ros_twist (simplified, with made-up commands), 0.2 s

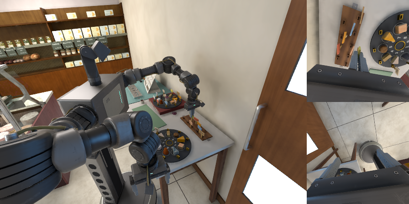R 410 -359 1142, 0 0 -100, -88 -47 0, 110. L 586 264 1017, 1 0 -100, -80 -59 -1, 4. Base. Camera 519 -637 1667, -21 84 -50, 98 19 -9

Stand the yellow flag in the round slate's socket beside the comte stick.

right_twist: {linear: {x: 0.000, y: 0.000, z: 0.000}, angular: {x: 0.00, y: 0.00, z: 0.00}}
right_gripper: {position: 0.110}
left_twist: {linear: {x: -0.278, y: -0.036, z: 0.000}, angular: {x: 0.01, y: -0.01, z: 0.67}}
left_gripper: {position: 0.004}
cmd_vel: {linear: {x: 0.000, y: 0.000}, angular: {z: 0.00}}
